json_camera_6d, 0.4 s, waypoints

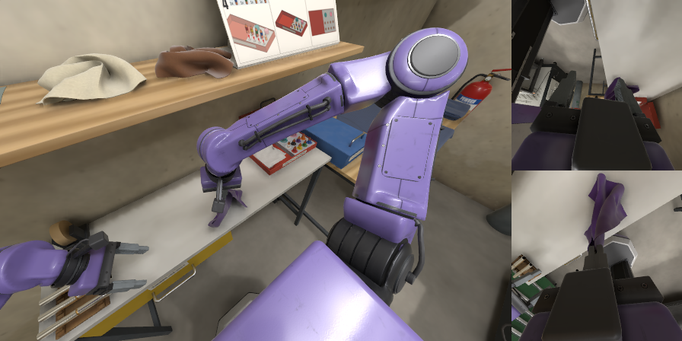R -102 70 508, -16 53 83, 96 -11 26, 2. L -305 253 450, 54 40 74, -32 -72 62, 74. Base. Head -38 48. Camera 615, 0 -67 -74
{"right": {"position": [-0.102, 0.070, 0.508], "rotation": [-0.224, -0.840, 0.495, 0.961, -0.106, 0.256], "gripper": 0.002}, "left": {"position": [-0.305, 0.253, 0.450], "rotation": [-0.781, 0.570, 0.255, -0.319, -0.716, 0.621], "gripper": 0.074}, "base": [0.000, 0.000, 0.000], "head": [-0.665, 0.838]}

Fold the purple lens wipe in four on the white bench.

{"right": {"position": [-0.105, 0.076, 0.451], "rotation": [0.014, -0.820, 0.573, 0.990, 0.091, 0.107], "gripper": 0.000}, "left": {"position": [-0.279, 0.267, 0.453], "rotation": [-0.595, 0.721, 0.355, -0.462, -0.668, 0.583], "gripper": 0.068}, "base": [0.000, 0.000, 0.000], "head": [-0.665, 0.838]}
